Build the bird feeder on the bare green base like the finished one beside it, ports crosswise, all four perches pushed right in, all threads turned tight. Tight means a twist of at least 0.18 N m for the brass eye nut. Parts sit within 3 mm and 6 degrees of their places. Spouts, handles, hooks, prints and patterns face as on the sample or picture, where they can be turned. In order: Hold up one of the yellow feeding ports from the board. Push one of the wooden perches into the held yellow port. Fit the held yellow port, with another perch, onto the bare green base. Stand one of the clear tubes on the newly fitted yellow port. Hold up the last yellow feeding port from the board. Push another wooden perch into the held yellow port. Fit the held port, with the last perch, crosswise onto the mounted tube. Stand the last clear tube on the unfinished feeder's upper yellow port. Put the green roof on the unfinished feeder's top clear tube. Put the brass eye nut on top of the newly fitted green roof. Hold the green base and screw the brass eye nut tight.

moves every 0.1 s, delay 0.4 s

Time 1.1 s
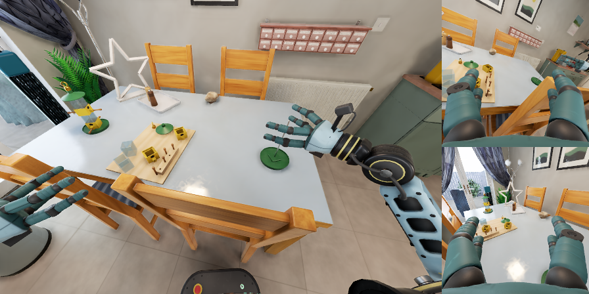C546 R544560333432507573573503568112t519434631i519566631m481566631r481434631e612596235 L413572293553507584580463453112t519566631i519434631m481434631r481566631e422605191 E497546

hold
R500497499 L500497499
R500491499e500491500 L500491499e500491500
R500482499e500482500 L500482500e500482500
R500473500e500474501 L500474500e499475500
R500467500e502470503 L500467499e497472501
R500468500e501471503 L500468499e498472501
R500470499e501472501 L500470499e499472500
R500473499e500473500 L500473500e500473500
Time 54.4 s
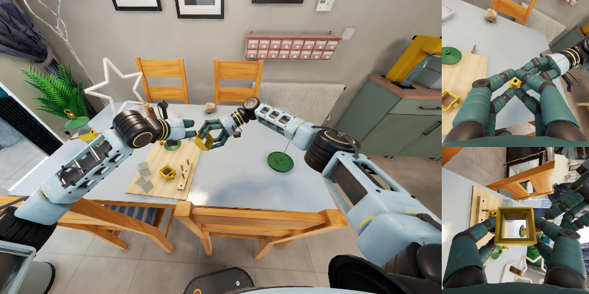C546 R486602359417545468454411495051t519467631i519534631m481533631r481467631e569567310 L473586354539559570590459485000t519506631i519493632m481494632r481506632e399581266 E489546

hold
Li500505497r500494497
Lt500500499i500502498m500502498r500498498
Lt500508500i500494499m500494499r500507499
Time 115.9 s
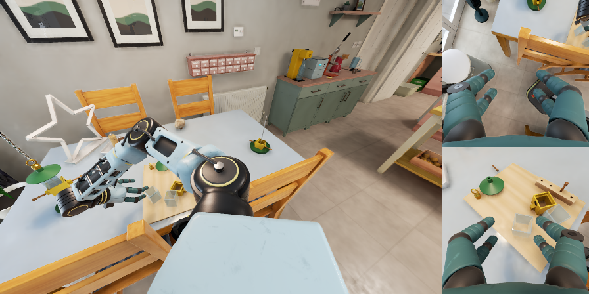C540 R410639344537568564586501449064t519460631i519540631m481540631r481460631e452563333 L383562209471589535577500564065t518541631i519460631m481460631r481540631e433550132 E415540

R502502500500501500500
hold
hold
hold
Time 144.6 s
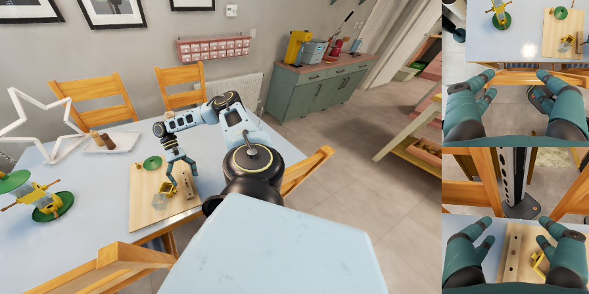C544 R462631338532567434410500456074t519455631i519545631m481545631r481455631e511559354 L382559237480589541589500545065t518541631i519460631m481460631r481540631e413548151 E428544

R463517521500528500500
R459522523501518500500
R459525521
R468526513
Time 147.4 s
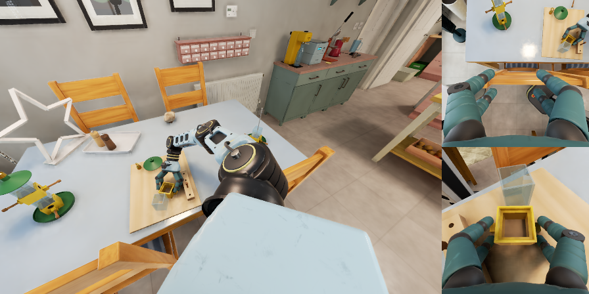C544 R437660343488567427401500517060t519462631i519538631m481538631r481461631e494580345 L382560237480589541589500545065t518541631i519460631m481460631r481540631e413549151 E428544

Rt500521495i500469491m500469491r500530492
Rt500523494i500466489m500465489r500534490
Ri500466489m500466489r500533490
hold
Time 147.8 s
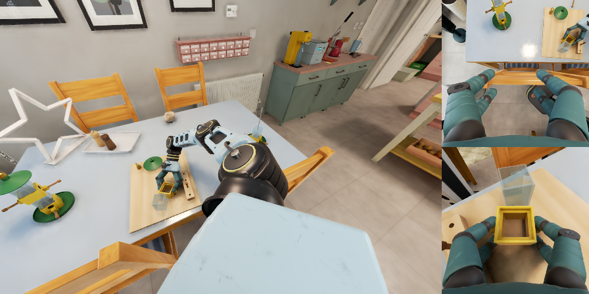C544 R437660343488567427401500517054t519465631i519535631m481535631r481465631e494580345 L382560237480589541589500545065t518541631i519460631m481460631r481540631e413549151 E428544

R501495499
R501489499
R501480499
R501473499
R501467499
R501463498
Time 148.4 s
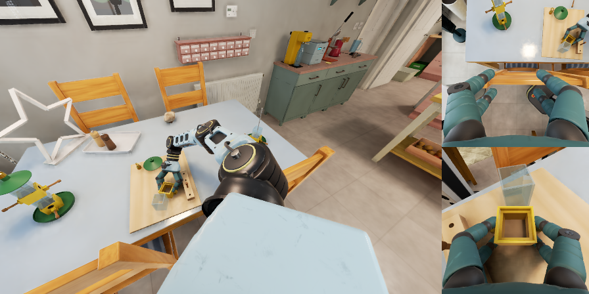C544 R437660343488567427401500517051t519467630i519534631m481533631r481466631e495579345 L382560237480589541589500545065t518541631i519460631m481460631r481540631e413549151 E428544

R501466498
R501472498
R501482499
hold
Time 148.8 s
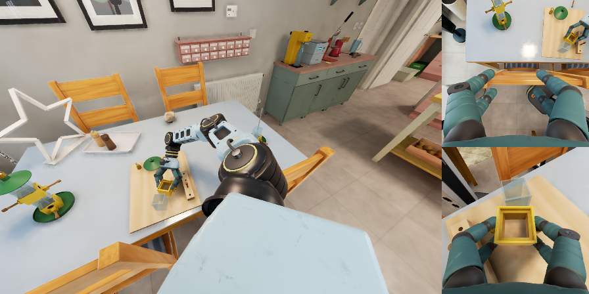C544 R437652343488567427401500517051t519467630i519534631m481533631r481466631e500574349 L382560237480589541589500545065t518541631i519460631m481460631r481540631e413549151 E428544

hold
hold
hold
R499492498
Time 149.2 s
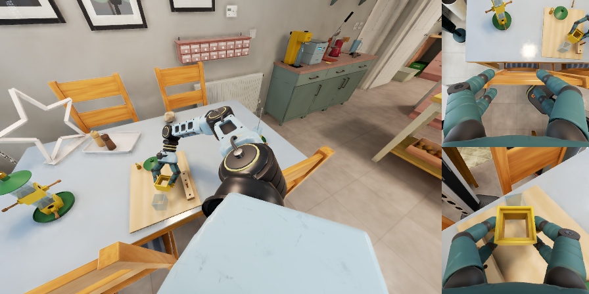C544 R437643343488567427401500517051t519467630i519534631m481533631r481466631e504570351 L382560237480589541589500545065t518541631i519460631m481460631r481540631e413549151 E428544

R498483498
R493470497501502499500
R487460496501504499500e506482504
R479451494502507498500
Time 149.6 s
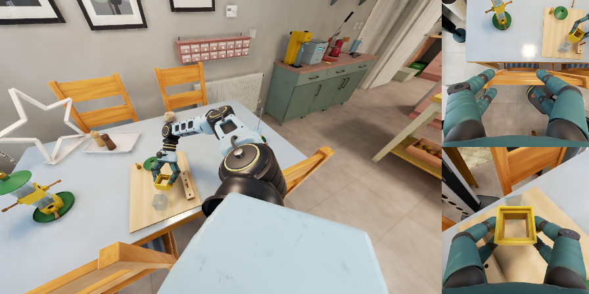C544 R437643343488567427401500517051t519467630i519534631m481533631r481466631e504570351 L382560237480589541589500545065t518541631i519460631m481460631r481540631e413549151 E428544

R471446491503510498500
R466444489504513497500
R463444487504514497500
R462444484504516496500
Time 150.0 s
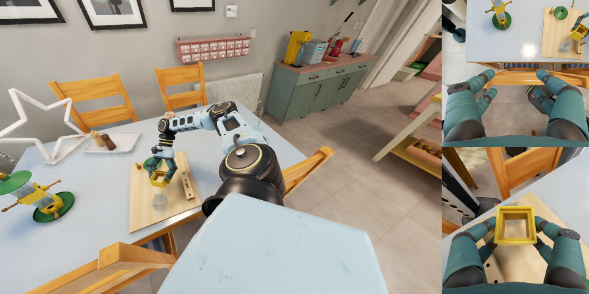C544 R433632342486568428402501520051t519467630i519534631m481533631r481466631e506565352 L382560237480589541589500545065t518541631i519460631m481460631r481540631e413549151 E428544

R461445481505517496500
R462446478506519496500
R465448474506520496500e488481499 Le500500501
R470449468506521496500
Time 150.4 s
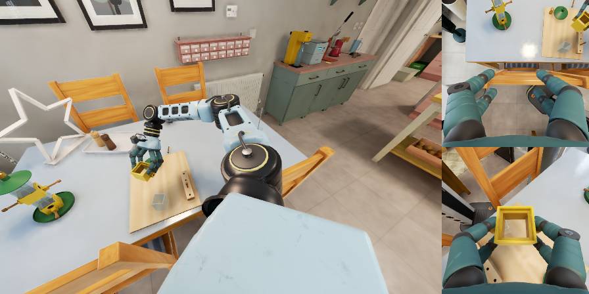C544 R421614339478573435406503535051t519467630i519534631m481533631r481466631e505560353 L382560237480589541589500545065t518541631i519460631m481460631r481540631e413549151 E428544

R475450463507522496500
R481452458507523495500
R487454453507523495500
R493456450507523495500
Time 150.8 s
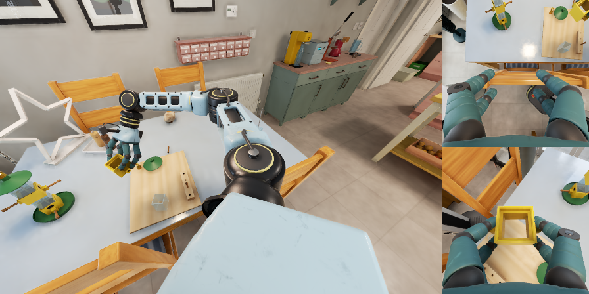C544 R409597332469578446416505555051t519467630i519534631m481533631r481466631e502554353 L382560237480589541589500545065t518541631i519460631m481460631r481540631e413549151 E428544

R498458446506522495500
R500458445506520496500e478473490
R501458445505517496500
R499458451504513497500
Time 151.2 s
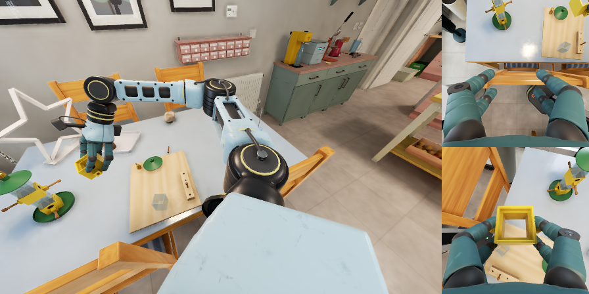C544 R403582318462584462433504574051t519467630i519534631m481533631r481466631e499547352 L382560237480589541589500545065t518541631i519460631m481460631r481540631e413548151 E428544

R496461459502510498500
R494467469501506499500
R494474479
R497484488
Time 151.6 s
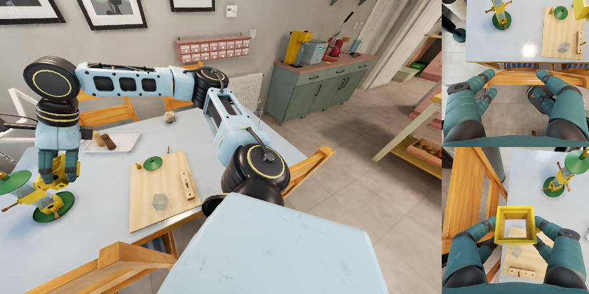C544 R402569301460588476450501586051t519467630i519534631m481533631r481466631e491539348 L382560237480589541589500545065t518541631i519460631m481460631r481540631e413548151 E428544

hold
R501497498
hold
hold
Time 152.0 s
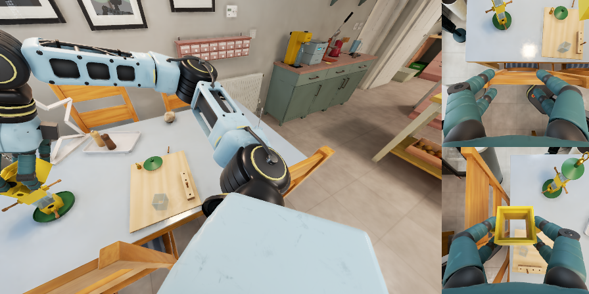C544 R400560293460589479454501589051t519467630i519534631m481533631r481466631e485533344 L382560237480589541589500545065t518541631i519460631m481460631r481540631e413548151 E428544

hold
B500500497
B500500491
B500500483
B500500476
B500500470
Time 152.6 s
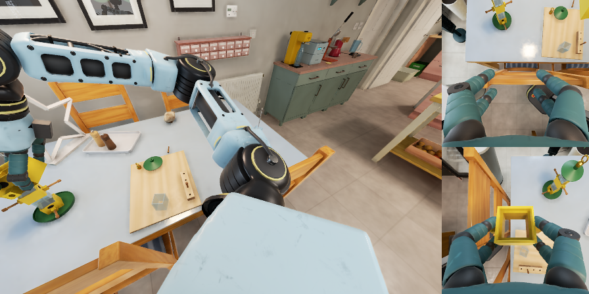C544 R400559293460589479454501589051t519467630i519534631m481533631r481466631e484533344 L382560237480589541589500545065t518541631i519460631m481460631r481540631e413548151 E428544

B499500464
B499500458
B500500452
B500500446
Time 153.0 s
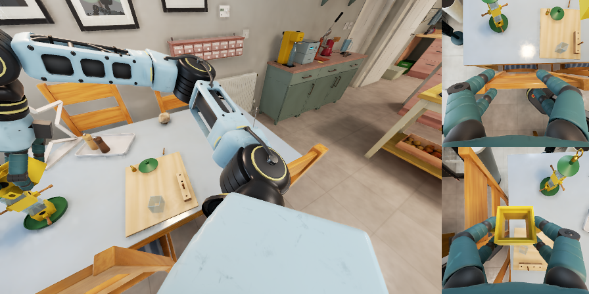C544 R400559293460589479454501589051t519467630i519534631m481533631r481466631e486533344 L382560237480589541589500545065t518541631i519460631m481460631r481540631e412548152 E428544

B500500441
B499499436
B499499432
B499500428
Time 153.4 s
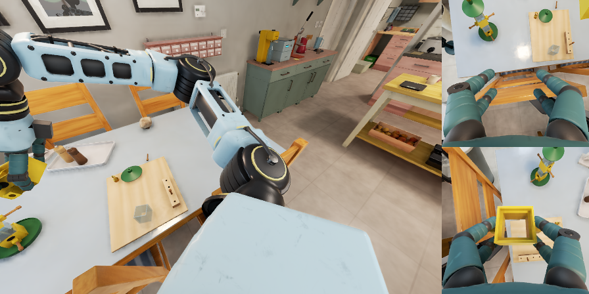C544 R400559293460589479454501589051t519467630i519534631m481533631r481466631e487533345 L382560237480589541589500545065t518541631i519460631m481460631r481540631e412548153 E428544

B500500425
B500500422
B499500420
B499500417
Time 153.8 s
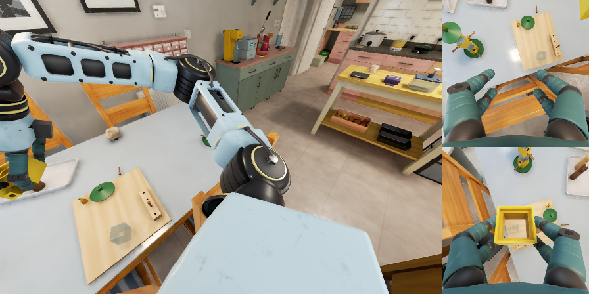C544 R400559293460589479454501589051t519467630i519534631m481533631r481466631e484533344 L382560237480589541589500545065t518541631i519460631m481460631r481540631e413548151 E428544

B499500416
B500500415
B500500415
B499500416
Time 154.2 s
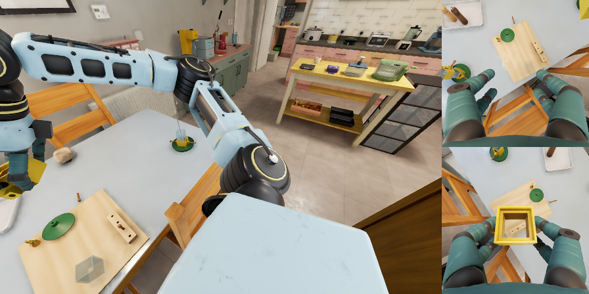C544 R400559293460589479454501589051t519467630i519534631m481533631r481466631e489533345 L382560237480589541589500545065t518541631i519460631m481460631r481540631e411548154 E428544

B499500417
B499499418
R502499499501501500500 B500499420
B500500422
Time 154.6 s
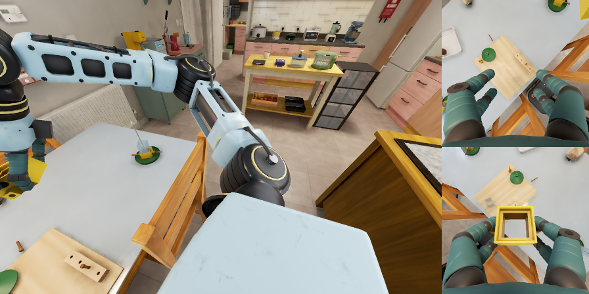C544 R400559293460589478454501589051t519467630i519534631m481533631r481466631e485533344 L382560237480589541589500545065t518541631i519460631m481460631r481540631e414548151 E428544

B499500425
R501499498500500500500 B499500429
B499500434
B500500438
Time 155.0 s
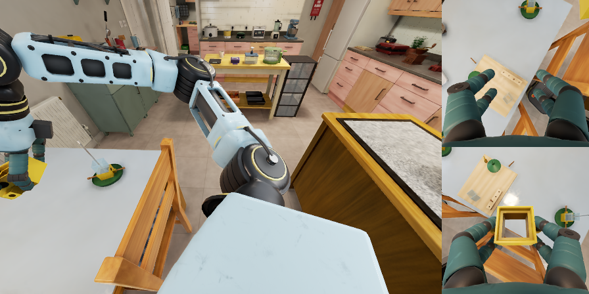C544 R400559293459589479455500589051t519467630i519534631m481533631r481466631e484533343 L382560237480589541589500545065t518541631i519460631m481460631r481540631e413548151 E428544

B500500442
B500500448
B499500454
R501499499 B499500459
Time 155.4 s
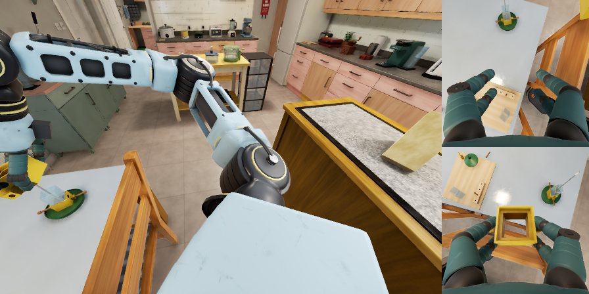C544 R400559293460589479455500589051t519467630i519534631m481533631r481466631e487533344 L382560237480589541589500545065t518541631i519460631m481460631r481540631e412548153 E428544

B500500465
B500500472
B500500479
B500500486
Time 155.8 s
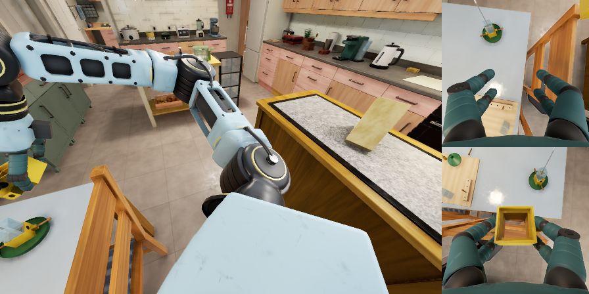C544 R400559292460589479455501589051t519467630i519534631m481533631r481466631e486533344 L382560237480589541589500545065t518541631i519460631m481460631r481540631e412548152 E428544

B500500492
B503503498
B511511500
B520520501
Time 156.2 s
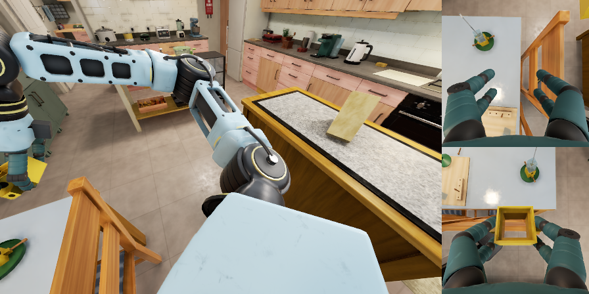C544 R400559293460589479455500589051t519467630i519534631m481533631r481466631e484533344 L382560237480589541589500545065t518541631i519460631m481460631r481540631e413548151 E428544

B523523500
B518518500
hold
hold
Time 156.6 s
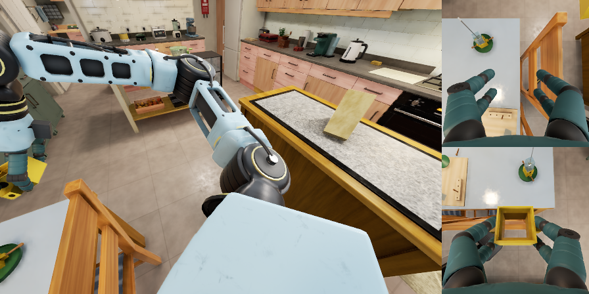C544 R399559292459589479455500589051t519467630i519534631m481533631r481466631e480533342 L381559237479589540589501545065t518541631i519460631m481460631r481540631e409549149 E428544

hold
hold
hold
hold
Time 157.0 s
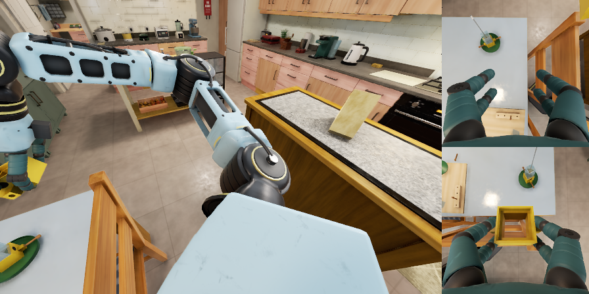C544 R401560293460590480455500589051t519467630i519534631m481533631r481466631e488533346 L383561237481589541589499545065t518541631i519460631m481460631r481540631e417548152 E428544

L496502497
Rt500521496i500466488m500466488
hold
hold
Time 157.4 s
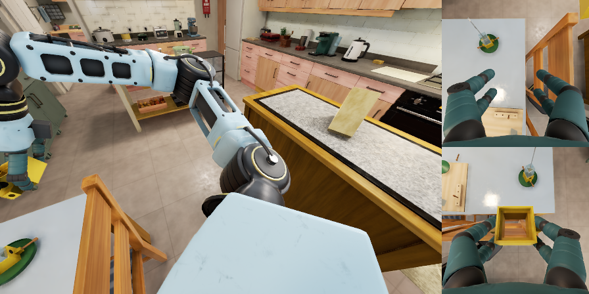C544 R400559293459589479455501589051t519467630i519534631m481533631r481466631e483533343 L381560237480589541589500545065t518541631i519460631m481460631r481540631e412549151 E428544

hold
hold
hold
E501500
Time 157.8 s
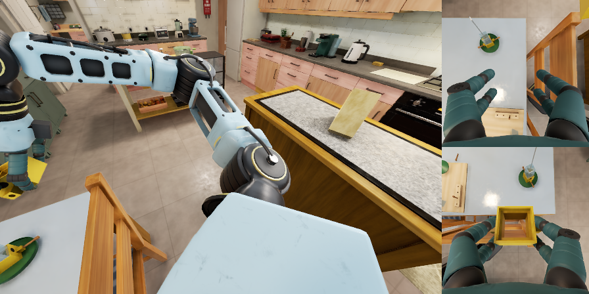C544 R400559293459589479455500589051t519466631i519533631m481533631r481466631e484533344 L382560237480589541589500545065t518541631i519460631m481460631r481540631e413548151 E428544

E510500
E529500
E556500
E585501
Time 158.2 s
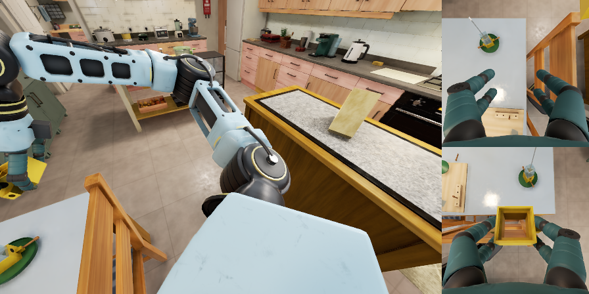C544 R400559293460589479455500589051t519466631i519533631m481533631r481466631e484533344 L382560237480589541589500545065t518541631i519460631m481460631r481540631e414548151 E428544

E613501
E636501
E654500
E664500
